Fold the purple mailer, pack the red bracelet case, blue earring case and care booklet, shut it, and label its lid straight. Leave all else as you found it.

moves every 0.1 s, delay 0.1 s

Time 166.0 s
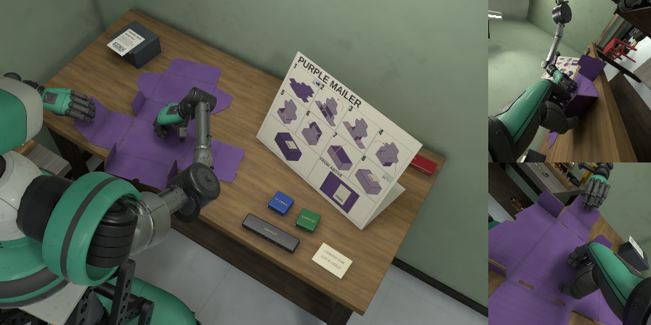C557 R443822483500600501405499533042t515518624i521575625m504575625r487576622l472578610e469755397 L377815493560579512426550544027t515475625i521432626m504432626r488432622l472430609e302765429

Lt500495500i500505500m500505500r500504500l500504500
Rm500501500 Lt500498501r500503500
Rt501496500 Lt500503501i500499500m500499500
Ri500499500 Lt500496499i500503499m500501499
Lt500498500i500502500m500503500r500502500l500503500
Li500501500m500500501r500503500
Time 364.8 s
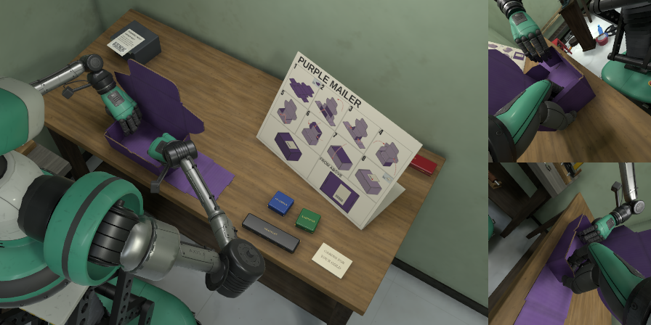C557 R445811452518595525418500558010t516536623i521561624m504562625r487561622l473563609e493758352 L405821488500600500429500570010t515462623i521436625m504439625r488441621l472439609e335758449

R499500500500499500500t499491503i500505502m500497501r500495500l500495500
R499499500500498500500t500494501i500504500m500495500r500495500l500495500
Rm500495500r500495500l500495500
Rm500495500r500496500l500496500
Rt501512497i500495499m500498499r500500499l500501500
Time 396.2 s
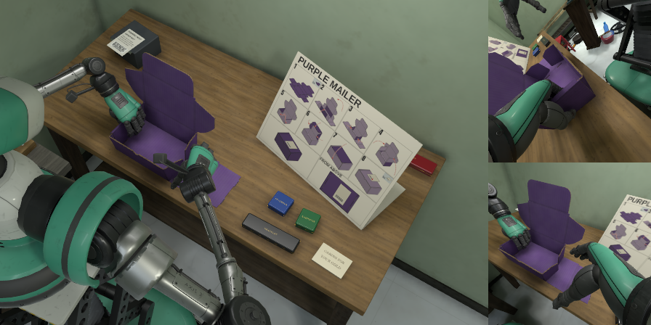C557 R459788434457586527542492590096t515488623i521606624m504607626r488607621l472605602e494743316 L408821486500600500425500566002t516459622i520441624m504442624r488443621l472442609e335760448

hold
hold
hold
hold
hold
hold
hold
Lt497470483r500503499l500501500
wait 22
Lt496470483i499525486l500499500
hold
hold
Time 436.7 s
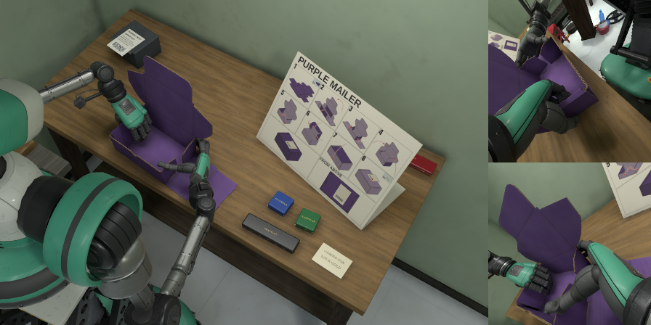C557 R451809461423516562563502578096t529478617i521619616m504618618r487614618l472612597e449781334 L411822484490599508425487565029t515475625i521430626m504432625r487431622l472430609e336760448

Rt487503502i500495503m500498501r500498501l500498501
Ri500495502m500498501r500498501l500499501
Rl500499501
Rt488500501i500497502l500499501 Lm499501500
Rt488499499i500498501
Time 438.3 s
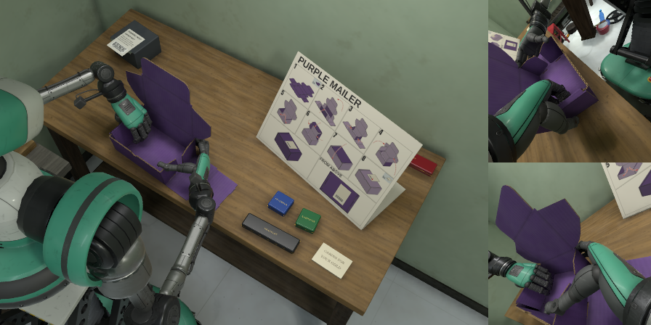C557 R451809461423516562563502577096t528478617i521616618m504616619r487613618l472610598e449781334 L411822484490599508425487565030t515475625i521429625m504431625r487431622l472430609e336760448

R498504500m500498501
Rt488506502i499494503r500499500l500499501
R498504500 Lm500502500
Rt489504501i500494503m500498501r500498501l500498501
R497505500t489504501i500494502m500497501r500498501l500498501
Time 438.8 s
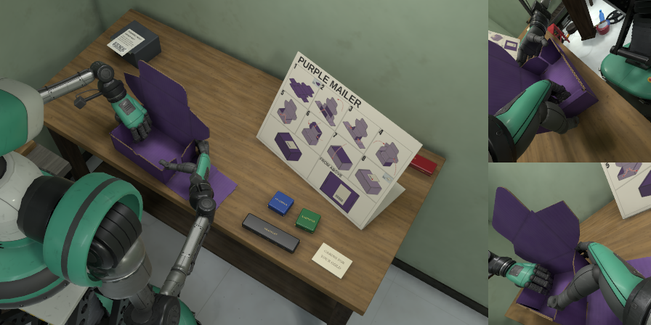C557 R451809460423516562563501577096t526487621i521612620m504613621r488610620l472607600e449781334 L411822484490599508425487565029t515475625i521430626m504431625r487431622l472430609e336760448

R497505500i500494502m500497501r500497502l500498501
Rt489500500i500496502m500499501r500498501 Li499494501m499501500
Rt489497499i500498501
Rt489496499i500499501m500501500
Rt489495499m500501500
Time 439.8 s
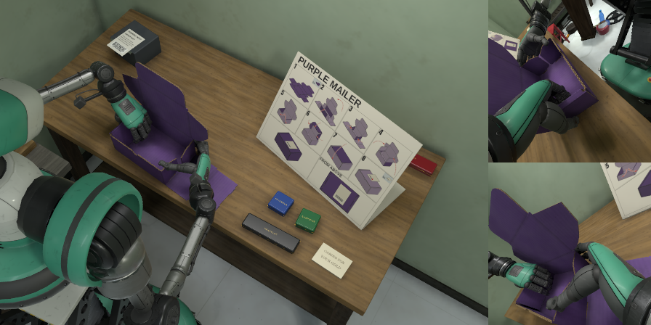C557 R451809460423515562563501577096t527483620i521612621m504612622r488608621l472605602e448781334 L411822484490599508425487565029t515475625i521430626m503432626r487431622l472430609e336760448

Rr500499500 Lm501501499
Rt488503501i500498501 L498504500500501499500i500494501
Rt488505502i499497502m500499500 L498500499497502497500
L497496498494502494500t500497500i501500500m500501500r500503500l500503500
L497492499493502492500t500492499i500506499m500502500r500505500l500505500
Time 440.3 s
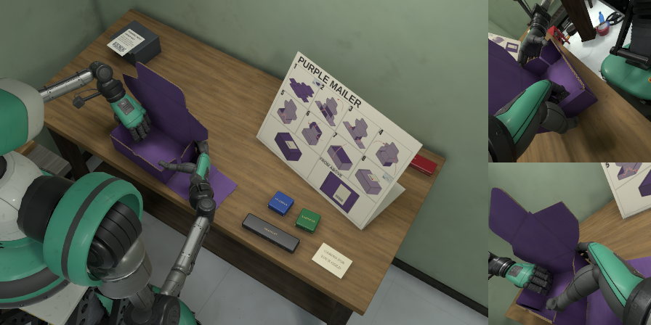C557 R451809461423516562563502578096t527484620i521611621m504612622r488608621l472605602e449781334 L411822483492599507426490566031t515475625i521426626m504432625r487431622l472430609e336760448

Rt488501500l500499501 L497491501493501491500t501482495i500513497m500505499
Rt488499500r500501500 L498493502493501492500t503470488i499518495m500509497
L499496502494501494500t505460479i499521492m500511495
Rt488499500i500498501 L501498501t504466481i499516494m500507497
Rt488500500r500499500 L502499500498500498500t504469483i500515494m500506498r500503500l500503500
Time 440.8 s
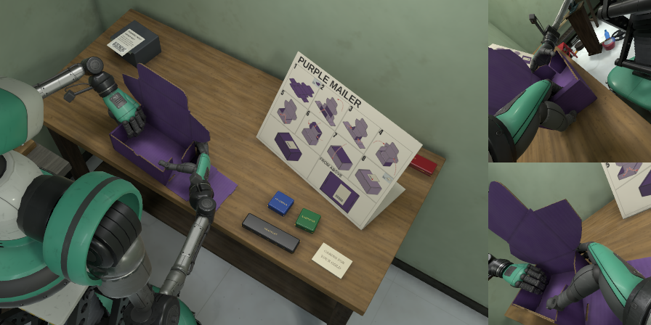C557 R451809461423516562563501578096t527484621i520611622m504611622r488608621l472604603e449781334 L409819484506600495427508568004t516460621i520441623m504441622r487436622l472434609e335760447

L502500500i500516494m500506498r500504500
L501501500499501499500i500518493m500508498r500504500l500504500
Rt488500500r500501500 L501500500t504469483i499520492m500510497r500503500l500503500
L501500501r500502500l500503500
L501501501500501499500i500521491m501511495r500502500
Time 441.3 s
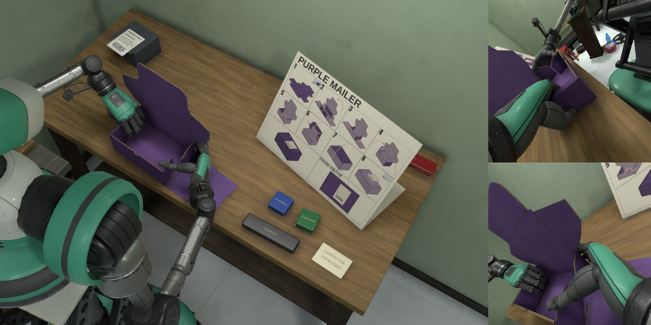C557 R451809461423516562563502578096t527483620i521611622m504611622r488608621l472604603e449781334 L409820484508599492428511568003t516458621i520440624m504441623r487441622l472439609e335760448

Rr500499500 L500500502t504468482i502522491m501512495r500503499l500502500
L500500501
Lr501507497
Rr500501500
Lm501513494
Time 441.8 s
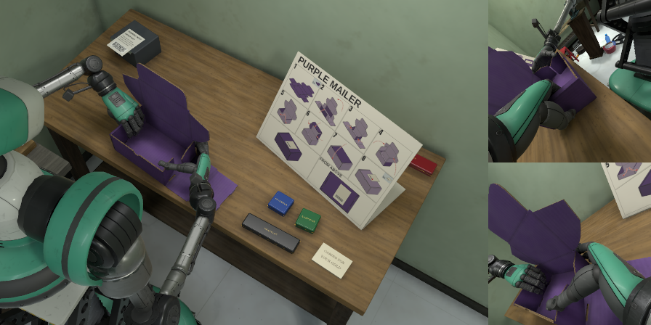C557 R451809461423516562563502578096t527483620i521611622m504611622r488607621l472604603e449781334 L409820484509599492428512569002t516458622i520440624m503441624r487442622l472441609e336760448

hold
Rr500499500
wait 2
L500501501502499503500
L501503500505499506500t503468482m502513493
L501504500507500507500
L501504500507500507500
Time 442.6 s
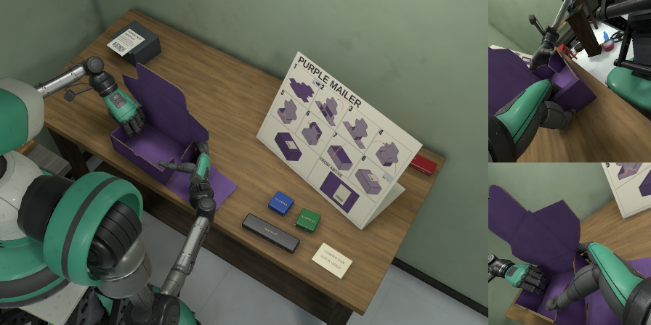C557 R451809461423516562563502578096t527483620i521611622m504611622r488607621l472604603e449781334 L409821484504600495428506569002t516459622i520441624m504442624r487443621l472441609e336760448

L500505500508500508500
L500507500507499507500
L499507500504499505500t502467481i500519491r500503499
hold
hold
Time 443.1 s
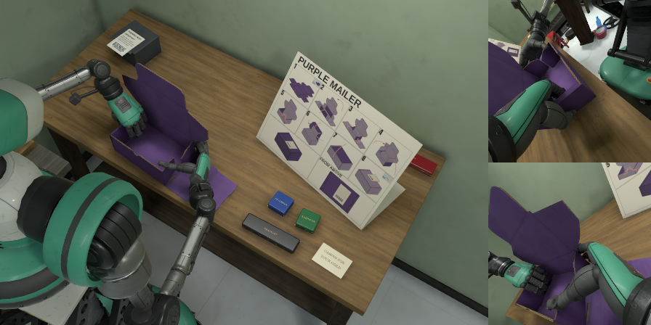C557 R451809461423516562563501578096t527483621i521611622m504611622r488607621l472604603e449781334 L409821484493600507428490568002t516460623i521442624m505443623r488444621l472442609e336760448

Lt501466481i497518493
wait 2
L498509501501500501500
L498511501502500502500
L498512501502500503500t504463478i498519492m499508498r501505498
L498514501
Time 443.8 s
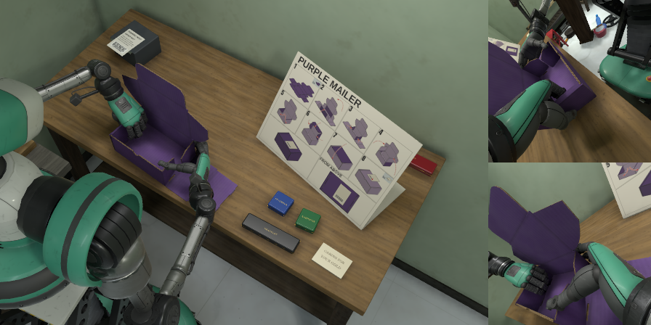C557 R451809460423516562563501578096t527484621i521611621m504611622r488607621l472604603e449781334 L409821484493599508428489568003t517460623i521442624m505443623r487444621l472442609e335760448

L498514501501500502500
hold
hold
L499509501
L499506500
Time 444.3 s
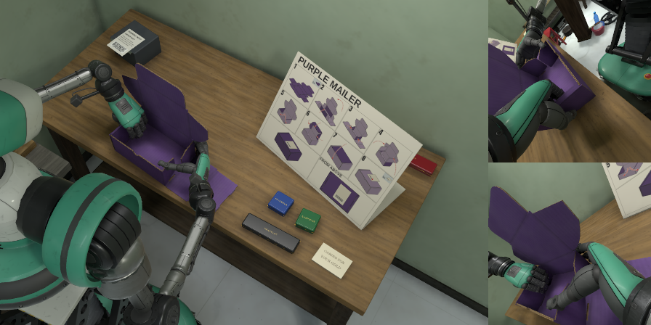C557 R451809460423516562563501578096t526484621i521612621m504611622r488607621l472604603e449781335 L409822484491599510429487569002t516460623i516442624m504443623r488445621l472442609e336760448

L500504500t505465479i503518492m501508497r501504499
L501503499t504468482i504516493m501507497
L502502498t503474487i504512495m500505498r500503499
L502502497t501483493i501507497m500503499r500502499
Lt499494498i498503499m500501500r500501500
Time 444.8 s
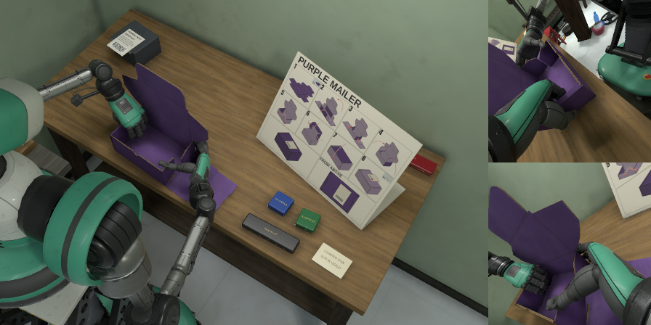C557 R451809461423516562563502578096t527483620i521611622m504611622r488607621l472604603e449781334 L409821484490599510428486568003t517461623i521442624m504443623r488445621l472442609e335760448

L502502496t499499500i497499500m500499500r500499500l500499500
L502502496t500500499i498498500m500498500r500498500l500498500
L502501496t500498499i498499500m500499500l500499500
L502501496t500497499i499499500m500498500r500498500l500498500
L502501496t500499498i499496500m500496500r500496500l500496500
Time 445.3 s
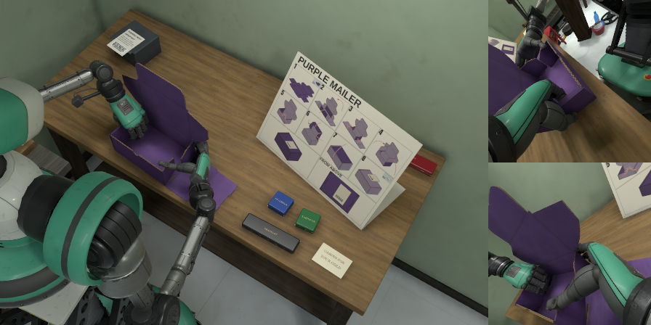C557 R451809461423516562563502578096t527483620i521611622m504611622r488607621l472604603e449781334 L410821483490599510428486568010t516467624i517441624m504442623r488443621l472440609e335760448

L502501496t500507499i500491501m500491501r500490500l499489500
L502500496t500507500i501492501m500493502r500490500l500491500
Lt500506500i503496501m500495501
Lt499504501i503499501m500498501r500497500
Lt499501501i503500501
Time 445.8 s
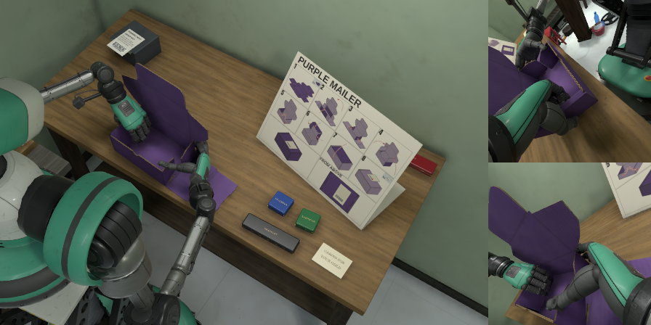C557 R451809461423516562563502578096t526483620i521611622m504611622r488607621l472604603e449781334 L411821482490599510428486568028t516475624i518432625m504433625r488433621l472430609e335760447

Lt500499500
Lt500497500i502501500
Lt500498500
hold
hold
L499493500495498494500t500501500i500499500m500498500r500498500l500498500
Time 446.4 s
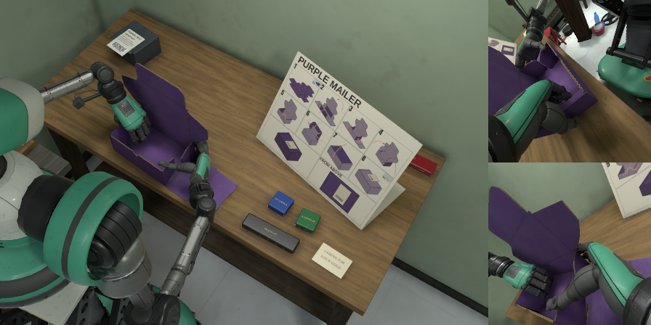C557 R451809461423516562563502578096t526483620i521611622m504611622r488607621l472604603e449781334 L411821482490599510428486568028t515475624i522432626m504432625r488432621l473429609e335760447

L497485501489496489500t500502500i500498499m500497500r500497500l500497500
L496482501487496486500t500502500i500497499
L496483501487496486500t500502500i499498499m500498500r500498500l500498500
L496485501487497486500i499499500
L496487503488498485500
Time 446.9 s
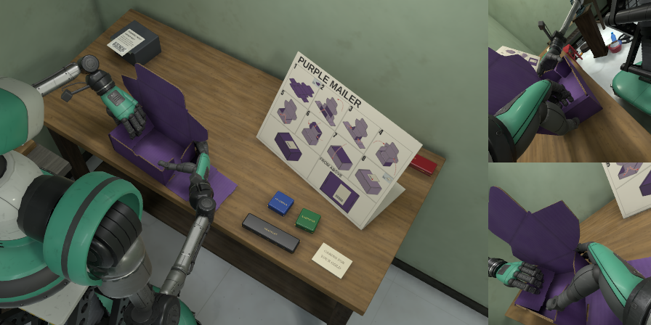C557 R451809461423516562563502578096t526483620i521611622m504611622r488607621l472604603e449781334 L410813481511599491424515563035t515478624i522428625m504428625r488428621l473426609e331761446

L497489503488499485500
L497488503488500485500
L497488503488500485500t500498500
L497489503488499486500i500502501m500503500r500502500l500502500
L497493503490499489500t500494499i500501500m500501500r500505500l500505500
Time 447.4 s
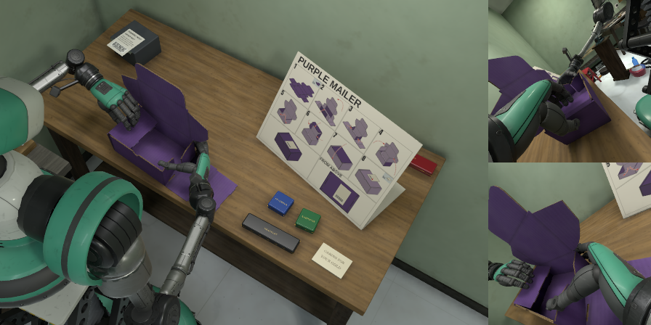C557 R451809461423516562563502578096t527483620i521611622m504611622r488607621l472604603e449781334 L409807482538587470432548555037t515480625i521428625m504428625r488428621l473426609e332762445

L497496503493500492500t501483496i500506499m500503499
L497497503495500494500t501490498i500503499m500501499
L497498502496500496500m500502500r500502500l500502500
L497499502497500497500t500499500i500501500r500502500l500502500
L497500503498501498500r500502500l500502500
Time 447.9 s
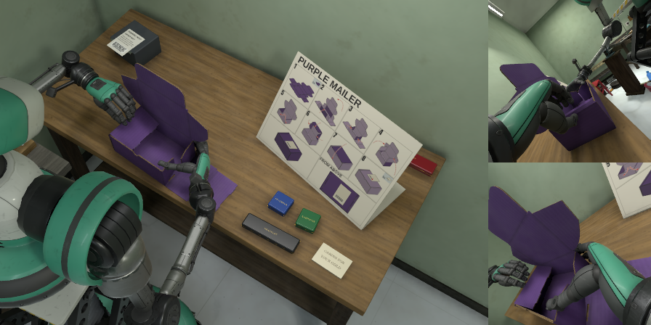C557 R451809461423516562563502578096t527483620i521611622m504611622r488607621l472604603e449781334 L408804483549578461439563548023t515470623i521432625m504431625r488433621l473431609e336762446

L498499502500501500500t500498500m500502500r500502500l500502500
L499499501503500504500t500497500i500501500l500502500
L500500500507500509500r500502500
L501499500509500511500t500497500i500502500m500501500l500502500e484500500
L501499500507499508500m500502500r500502500
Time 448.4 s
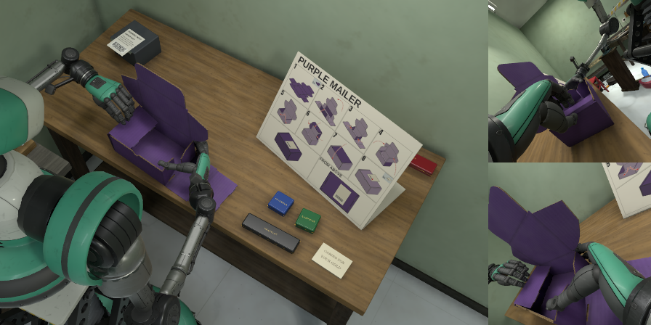C557 R451809461423516562563502578096t526483620i521611622m504611622r488607621l472604603e449781334 L407804484543583465435555552019t515468623i521434625m504433625r488436621l473434609e335761446

L500499500t500497500i500502500l500502500
Li500502500m500502500r500502500l500502500
Lt500496499i500502500m500502500l500502500
Li500502500m500502500r500502500l500502500
Lm500502500r500502500
Lt500497500i500501500l500501500
Li500501500l500501500
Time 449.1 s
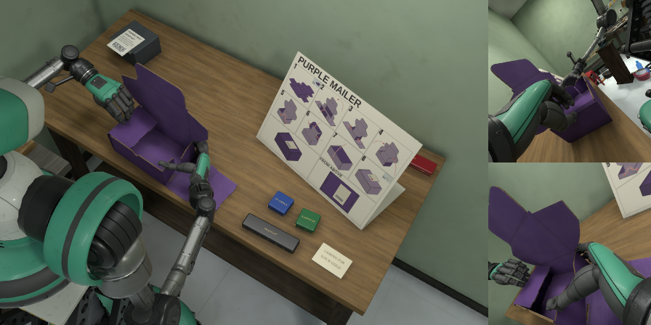C557 R451809461423516562563502578096t527483620i521611622m504611622r488607621l472604603e449781334 L407804484539587469432550554012t515465623i521438625m504437625r488440621l473438609e331761447

Li500502500m500501500r500501500l500501500
Lt500497499m500502500
Lt500495498i500503499m500503499
Lt501494498i500503499
Lt501494498i500503499m500502499
Lt501495499
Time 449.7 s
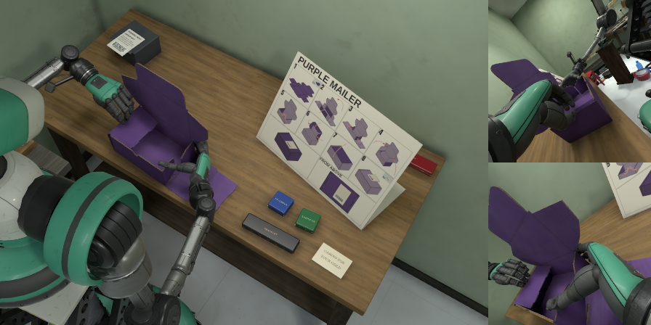C557 R451809461423516562563502578096t527483620i521611622m504611622r488607621l472604603e449781334 L407804484539587469432550554004t516460622i521441624m504441624r488441621l473439609e331761447

Lt500499500i499500500r500502500l500502500
Lt500503501i500498501m500499501
hold
L500501500501501501500
L500503500503501505500
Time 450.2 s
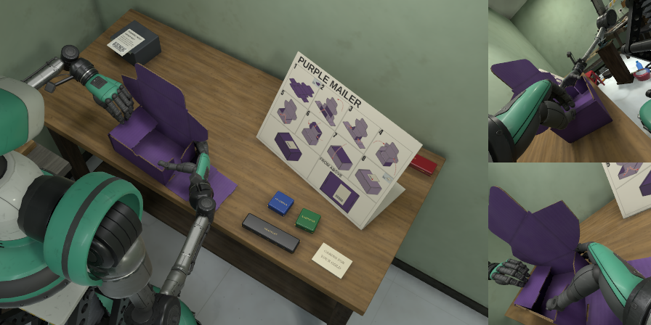C557 R451809461423516562563502578096t527483620i521611622m504611622r488607621l472604603e449781334 L407804484539587469432550554003t516459622i521441624m504441625r488443621l473441609e331761447

L501505499506500508500t500499500i500501500m500501500r500498500l500499500
L501506499507500508500t500500501r500501500l500501500
L500506500505500507500
L500506500l500502500
L500506500501500502500t499502501
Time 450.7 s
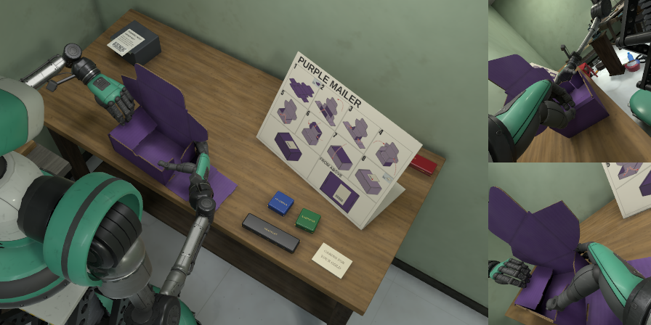C557 R451809461423516562563502578096t526483620i521611622m504611622r488607621l472604603e449781334 L407805484529593477428537558001t516456622i521441625m504440625r488443621l473442609e329761447

Li500503499m500503499
hold
hold
L501501499499499499500i500502500r500501500
L501497499498499498500t499506502i500501500m500501500r500498500l499498500
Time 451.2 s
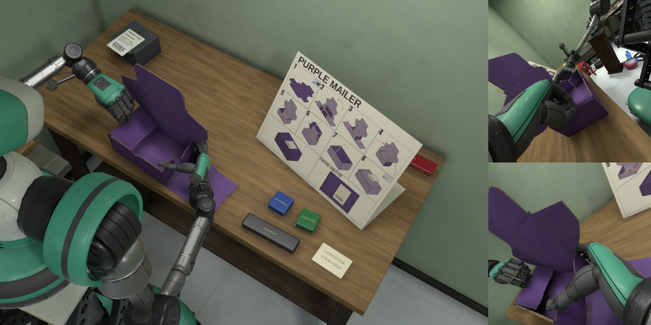C557 R451809461423516562563502578096t527483620i521611622m504611622r488607621l472604603e449781334 L407805484528593478428536559001t516456622i521441625m504440625r488443621l473443609e329760447

L502493499497500498500t499510502i500497500m500497500r500494500l499494500
L502492499498501498500t499509502l500493500
L502498499499501498500t500511501i500494501m500494500r500493500l500492500
L502506499499501499500t500507500i500498500m500498500r500497500l500496500
L503510498500502501500t500506500i500498500m500498500r500498500l500498500
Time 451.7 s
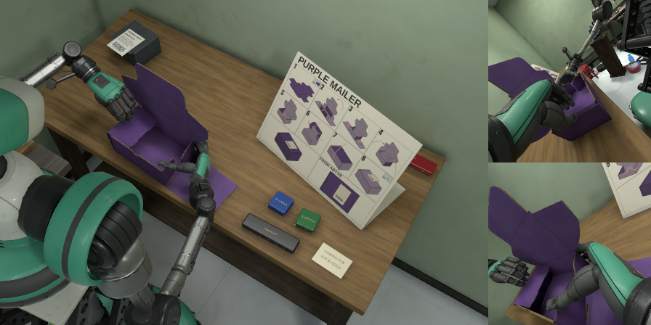C557 R451809461423516562563502578096t526483620i521611622m504611622r488607621l472604603e449781334 L407803484531592475429540558016t515468624i521438625m504437625r488437621l472435609e329761447

L504512498502502503500t500503500m500501500
L503512498504502504500m500501500
L502512498504502505500i500501500m500500501r500501500l500501500
L502512499505502505500t501491498i500503499m500501499r500505500l500505500
L501513499505501506500
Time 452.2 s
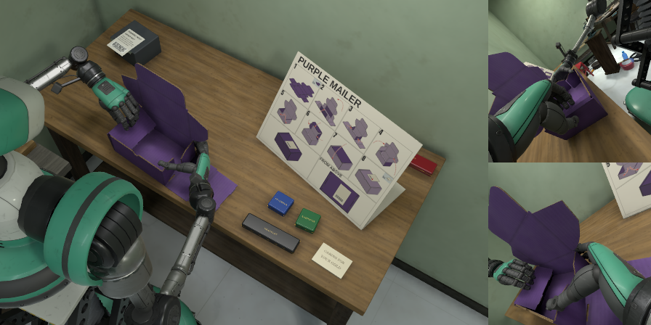C557 R451809461423516562563502578096t526483620i521611622m504611622r488607621l472604603e449781334 L409809483526594477429534562023t515474624i521436625m504436625r488436621l473433609e332761447

L500513499504501505500
L500514500503502503500t500496500i500503500m500501500
L500514500503503502500t500496499
L500512500502502503500t500495499i500504499m500501500r500502500l500501500
L500508500501501502500t500494499i499506499m500502500r500501500l500502500
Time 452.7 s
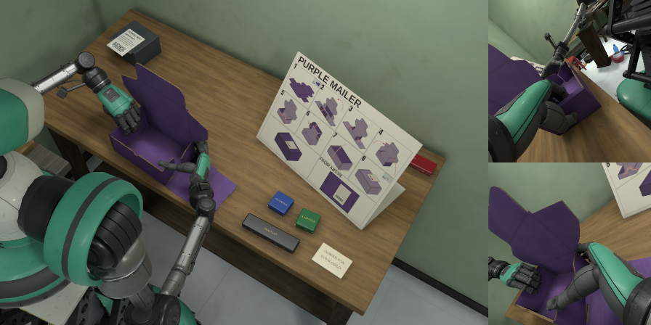C557 R451809461423516562563502578096t527483620i521611622m504611622r488607621l472604603e449781334 L408815483518597484429524566013t516466623i521438625m504438624r488440621l473438609e334761447

L500504501t500494499m500503500r500501500
L500503501t500493498i500505498r500501500
L501503501t500492498i500506498m500503499l500502500
L501503501t500492498i500507498m500503499r500502499
L501503501t500492498
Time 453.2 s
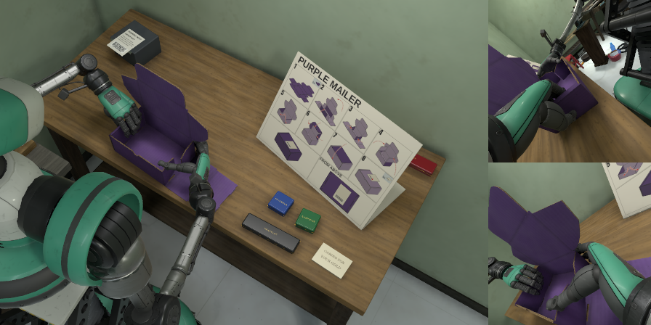C557 R451809461423516562563502578096t526483620i521611622m504611622r488607621l472604603e449781334 L408818483516597484429522567005t516462622i521441624m504441624r488442621l473441609e335761447

Lt500491497i499509497m500503499l500501500
Lt500489496i499511496m500504498
Lt500488496
Lt500487496i500512496m501505499
Lt500486495r500502500l500501500
Lt500485494i500513495m500505498
hold
Lt500483493i499514495m500505497r501503499l500502499
hold
Lt500481492i498515494m501506497
L501504500501500501500
L501505499505500505500t500480491i499516493r500503499l501501500
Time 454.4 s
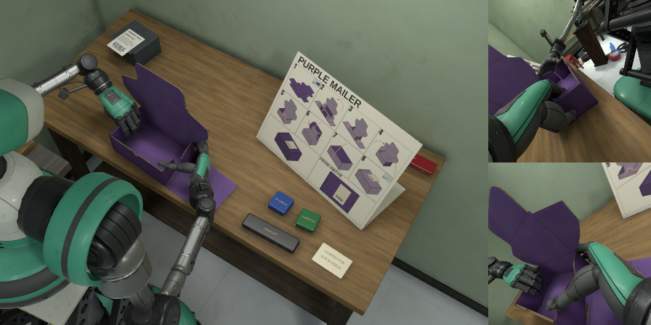C557 R451809461423516562563502578096t526483620i521611622m504611622r488607621l472604603e449781334 L408818483516597484430522567003t516460622i521441625m504442624r488443621l472443609e335760448

L502507499509500509500t500479490m500507497
L502510499511499511500t501478490i499517493
L502512499511499512500t500477489r500503499l500501500
L501514499510500511500t503474487i498515494
L501517500509500511500t503473486
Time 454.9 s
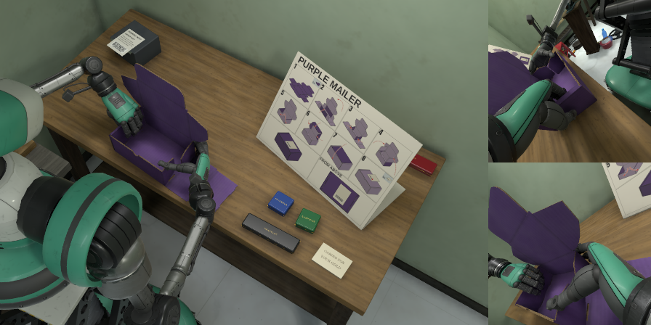C557 R451809460423516562563501578096t526484621i521611622m504611622r488607621l472604603e449781334 L408818483501600499428501569003t517461622i521442624m504443623r488444621l473444609e333760448

L500519500509500511500t503472485i499516493r500503499
L500520500509499510500
Lt503470484i500517493m500506498l500499500
L498518502501500503500t503468483m500506498
L497517502500500502500
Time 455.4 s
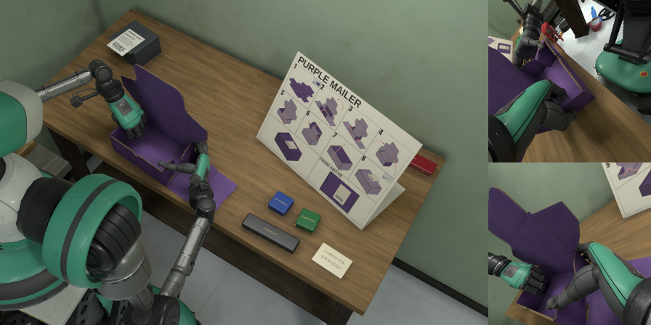C557 R451809460423515562563501578096t526484621i521611622m504611622r488607621l472604603e449781334 L409819483487598514429480568003t518462622i520444623m504445622r487447620l473444609e334760448

Lt503466481i499516493m500506498r501502499l500501500
Lt503465481i499517493
Lt503464480
Lt503463479m501507498
hold
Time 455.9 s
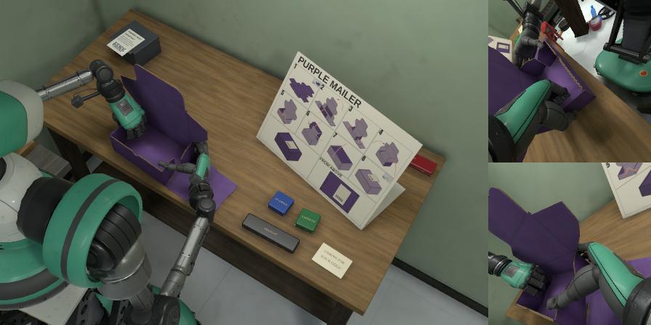C557 R451809460423515562563501578096t527484621i521611622m504611622r488607621l472604603e449781334 L409819483486598515429480567003t519463622i524444623m504445622r488447620l473444609e334760448

Lt501465481i495515494m500506498r500501500l499499500
Lt500468484i495513495m500505498
Lt500471485i496512495m500504498
Lt500473487m500504498r500501500
Lt500474488i499511496m500503499
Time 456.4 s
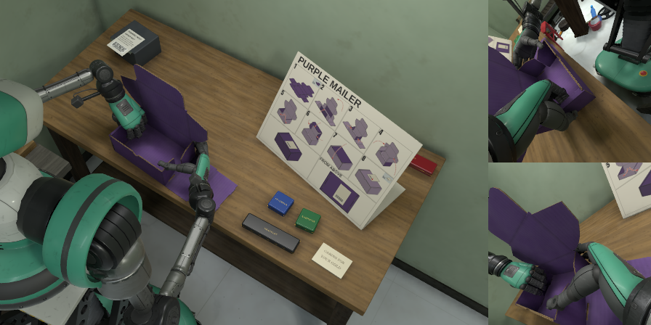C557 R451809460423515562563501578096t526484621i521611622m504611622r488607621l472604603e449781334 L409820483486598515429480568003t518463622i520444623m504445623r488447620l472444609e334760448

Lt500475489
Lt501476490i500510497
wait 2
Lt500477490m500502500
hold
L497513502t501472487i500512495m500504499
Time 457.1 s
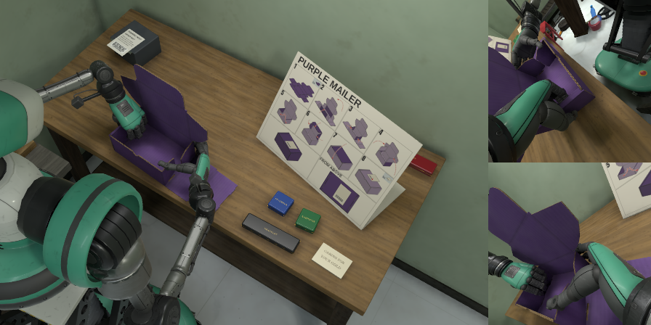C557 R451809460423515562563501578096t526484621i521611622m504611622r488607621l472604603e449781334 L409820483486598515429480568003t518463623i520444623m504445623r488447620l472444609e334760448

L498509501499500501500t503464480i500517492m501506497r500502499l500501500
L499506500498500500500t503463479i500518492m501507497
L500504499t503462478i499519492m501508497l501502500
L499502498498500500500t502464481i496517493m500506498
Ri500499500r500501500 L499502497t499470486i496513495m500504499r500501500l500500499
L501502497499500499500t500479492i500509497m500503499r500501500l500499500
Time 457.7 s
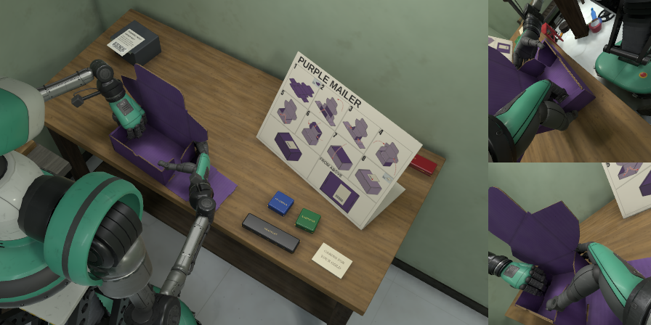C557 R451809461423516562563502578096t526482620i521610622m504611622r488607621l472604603e449781334 L409820483487598513429481568003t518462623i520444624m504445623r488447620l473445609e334760448

L502502497499500499500t501493498i500504499m500501500r500501500l500499500
L501501496499500499500t501499500i500501500l500500501
Rr500499500 L501501496499500499500t501500499i501499499m500500499r500499500
L502501497499500499500t501498499i501500500r500500499
L502500497498500499500t501497499i500499500m500499500r500499500l500499500
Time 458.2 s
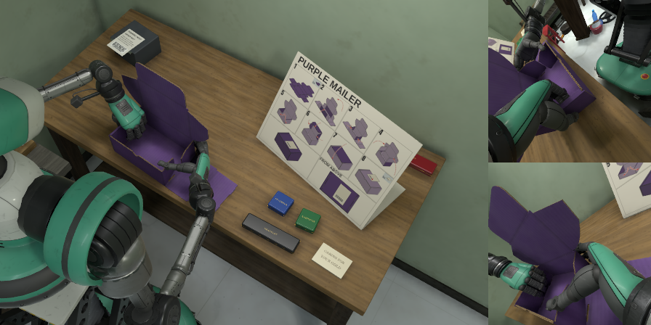C557 R451809461423516562563502578096t526482620i521610622m504611622r488608621l472604603e449781334 L409820482488599512429483568008t518467624i522444624m504445623r488447620l473445609e334760448

Rr500501500 L502499497t501500498i500496500m500496500r500496500l500496500
L502499497499500499500t499506499i500488500m500490501r500487501l499488500
L502499497499500499500t498506500i500486501m500489502r500487501l500490500
Lt497504500i499487501r500490501l500492500
Lt497502500i499497501m500495501l500494500
